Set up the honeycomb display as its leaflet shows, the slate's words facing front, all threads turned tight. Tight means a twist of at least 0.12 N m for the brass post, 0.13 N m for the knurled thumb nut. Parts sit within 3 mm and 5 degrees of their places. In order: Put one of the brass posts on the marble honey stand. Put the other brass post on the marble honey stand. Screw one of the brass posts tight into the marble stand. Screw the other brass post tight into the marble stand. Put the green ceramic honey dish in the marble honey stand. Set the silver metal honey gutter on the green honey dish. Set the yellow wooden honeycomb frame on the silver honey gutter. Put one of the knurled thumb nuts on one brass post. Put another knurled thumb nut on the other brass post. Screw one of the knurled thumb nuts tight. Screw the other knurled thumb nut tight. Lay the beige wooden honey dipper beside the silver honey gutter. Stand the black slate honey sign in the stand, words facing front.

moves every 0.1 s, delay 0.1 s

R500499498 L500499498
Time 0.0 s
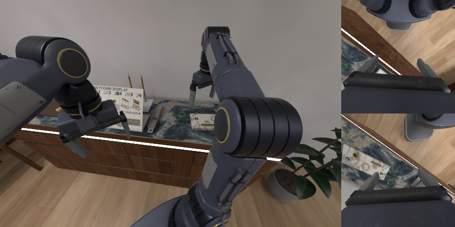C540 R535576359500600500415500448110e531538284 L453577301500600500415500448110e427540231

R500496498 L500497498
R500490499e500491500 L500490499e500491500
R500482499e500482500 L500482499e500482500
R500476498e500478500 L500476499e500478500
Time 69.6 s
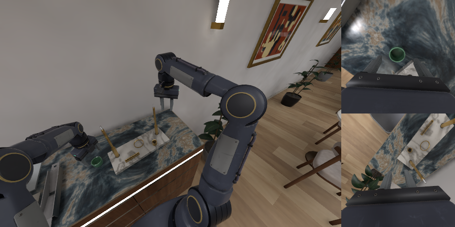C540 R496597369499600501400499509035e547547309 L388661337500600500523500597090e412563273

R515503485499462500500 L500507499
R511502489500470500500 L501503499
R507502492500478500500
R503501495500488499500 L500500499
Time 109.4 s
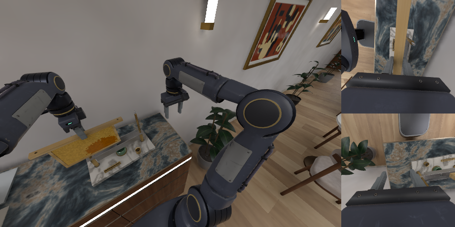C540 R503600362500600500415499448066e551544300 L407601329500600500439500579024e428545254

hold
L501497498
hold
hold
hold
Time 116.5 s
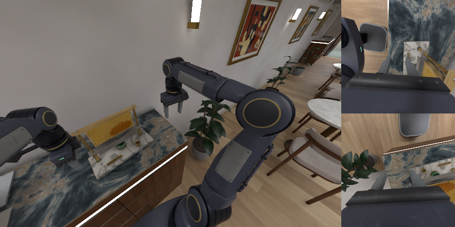C540 R503599362500600500415500448066e551544304 L408615307500600500439500579042e426540233

B472549458
B470552456
B468556453
B467559451
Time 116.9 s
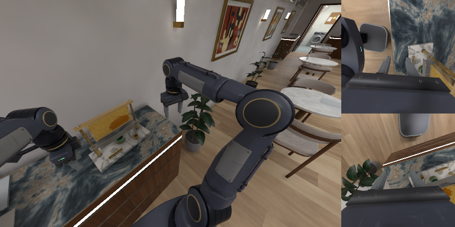C540 R503600362500600499415500448066e551544305 L408615307500600500439500579042e427540233

B467560450
B465563447
B465563447
B464565445
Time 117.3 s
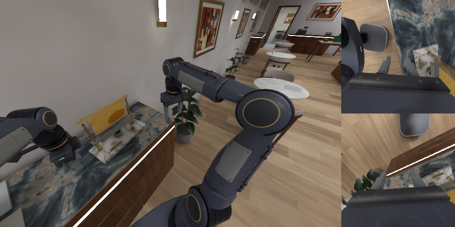C540 R503599362500600500415500448066e551544306 L408615307500600500439500579042e427540234

B464566445
B464566445
B464565445
B465564446
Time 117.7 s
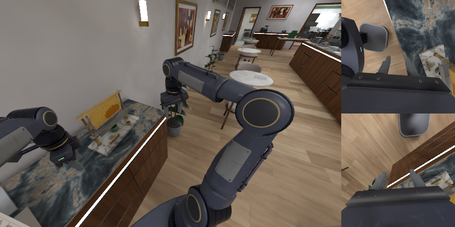C540 R503599362500600500415500448066e551544306 L408615307500600500439500579042e427540235

B465564447
B466562448
B467560449
B467559450
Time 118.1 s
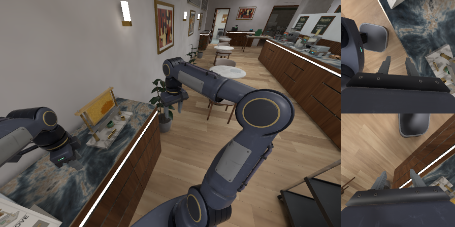C540 R503599362500600500415500448066e551544302 L408615307500600500439500579042e426540233

B469554455
B471551457
B472549458
B474546461
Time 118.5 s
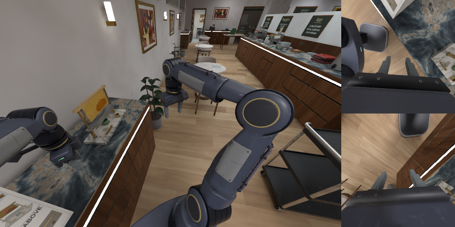C540 R503599362500600500415500448066e551544305 L408615307500600500439500579042e427540234

B476541466
B479537469
B481532472
B484527477
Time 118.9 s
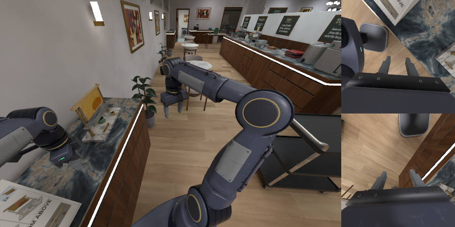C540 R503599362500600500415500448066e551544304 L408615307500600500439500579042e426540234

B487522481
B490517485
B493512490
B496508494
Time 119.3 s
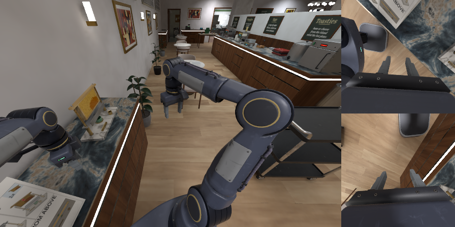C540 R503599362500600500415500448066e552544302 L408616307500600500439500579042e426540233

hold
hold
hold
hold
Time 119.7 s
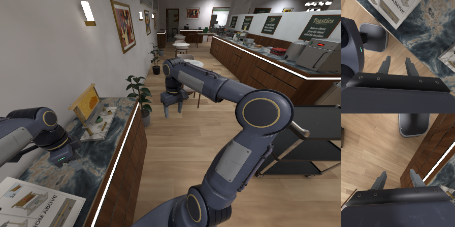C540 R503599362500600500415500448066e551544301 L408616307500600500439500579042e425540232

hold
hold
hold
L490492494500499500504
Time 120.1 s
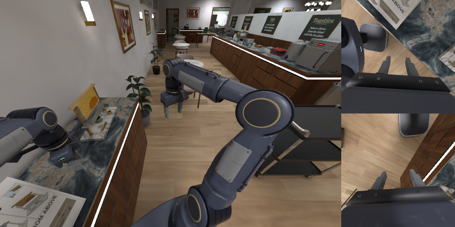C540 R503599362500600500415500448066e551544301 L408615307500600500439500579042e425540232

L477484488500497500500
L463478480500493500500
L454475475500488500500
L450475472500483500500
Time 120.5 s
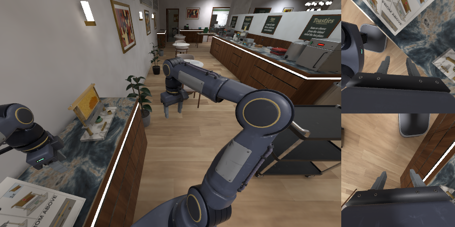C540 R503599362500600500415500448066e551544301 L396608301500600500433500575046e423540229

L448478470500478500500
L446482468500472500500
L445486465500466500500
L447492464500463501500
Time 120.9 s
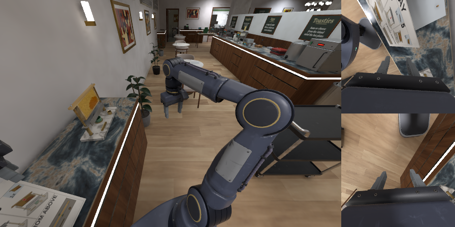C540 R503599362500600500415500448066e551544301 L374600289501600500411500546046e420541225

L446498462500459501500
L448504461499456500500e492504517
L449510459500453500500e489505520
L453517459500453501500
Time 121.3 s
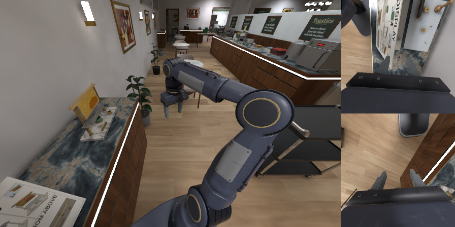C540 R503599362500600500415500448066e551544301 L351600273501600500401501485046e417542229

L456523458500452501500
L460530458500453501500
L464535459500455500500
L470540460500458500500
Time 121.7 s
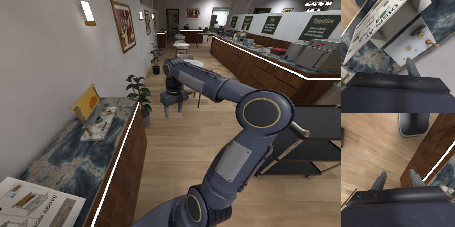C540 R503599362500600500415500448066e551544301 L334609257500600500428500430046e410546236

L474544461500461501500
L480548462500465501500
L484552463500468501500e475520511
L488554465500472500500
